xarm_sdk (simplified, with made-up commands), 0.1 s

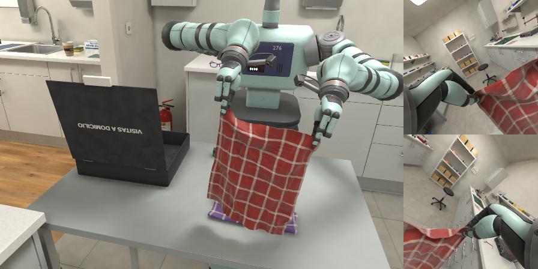R 674 -84 356, 33 -4 -94, 91 -27 33, 0, tips 12 35 105, 14 47 106, 6 37 54. L 677 116 300, 36 -28 -89, -93 -14 -33, 0, tips 13 -33 105, 14 -45 106, 6 -37 54. Base. Camera 1310 -9 598, -89 -18 -43, -20 98 1
right.set_servo_cartesian([674.4, -83.7, 355.6, 160.9, -3.2, 74.6])
right.set_gripper_position(0)
right.move_thumb(11.8, 35.0, 105.4)
right.move_index(13.9, 47.1, 106.4)
right.move_middle(5.7, 37.2, 54.3)
left.set_servo_cartesian([676.5, 116.0, 299.7, -159.5, -18.4, -88.2])
left.set_gripper_position(0)
left.move_thumb(12.7, -32.7, 105.4)
left.move_index(14.3, -44.7, 105.8)
left.move_middle(5.7, -37.0, 54.2)
base.move(0.0, 0.0, 0.0)

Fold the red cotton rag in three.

right.set_servo_cartesian([693.6, -91.7, 341.2, 157.8, -3.7, 80.7])
right.set_gripper_position(1)
right.move_thumb(13.5, 45.4, 102.1)
right.move_index(15.5, 35.0, 102.2)
right.move_middle(5.7, 37.2, 54.2)
left.set_servo_cartesian([697.8, 115.3, 305.9, -156.6, -13.1, -90.0])
left.move_thumb(12.7, -42.2, 102.5)
left.move_index(15.8, -34.2, 101.8)
left.move_middle(5.7, -37.0, 54.9)
base.move(0.1, 0.0, 0.0)
